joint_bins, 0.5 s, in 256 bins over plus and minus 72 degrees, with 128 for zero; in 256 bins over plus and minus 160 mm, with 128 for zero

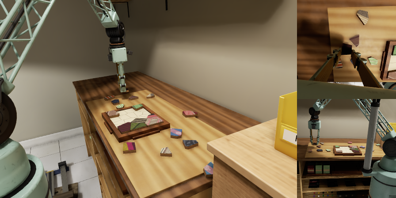R joints -50 42 92 0 45 57, 574 641 884, 1 1 -100, -14 -99 -1, 43. Torso joints 35. Base. Camera 236 -559 1230, 37 87 -33, 91 -41 -7

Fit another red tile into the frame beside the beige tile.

134 115 156 128 113 64 48 128 128 128 128
